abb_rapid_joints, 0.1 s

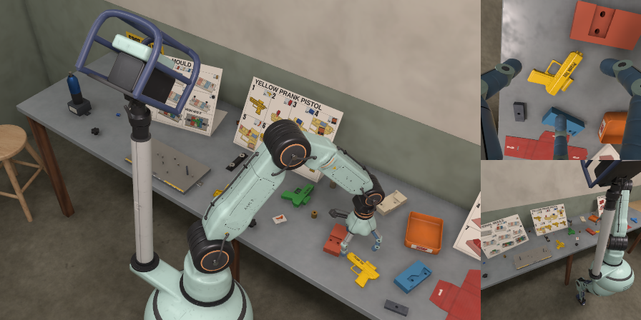R joints 38 23 107 8 43 -32, 356 -292 123, 0 0 -100, 98 -21 0, 104, tips 0 -60 147, 52 30 147, -52 30 147. Torso joints 254. Base. Camera -679 -582 1444, 59 43 -68, 59 -81 0
MoveAbsJ [38.3,23.2,106.8,8.2,43.2,-31.6], vmax, fine, tool0;
g_MoveTo 103.8;
Set_thumb [0.0,-60.1,146.8];
Set_index [52.2,29.8,146.6];
Set_middle [-51.7,29.6,146.8];
Set_torso [253.9];
Set_base [0.0,0.0,0.0];

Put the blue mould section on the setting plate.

MoveAbsJ [38.3,23.2,106.8,8.3,43.3,-31.7], vmax, fine, tool0;
g_MoveTo 104.5;
Set_thumb [0.0,-60.4,146.7];
Set_index [52.2,30.5,146.5];
Set_middle [-52.1,29.7,146.8];
Set_base [29.4,-28.3,0.1];
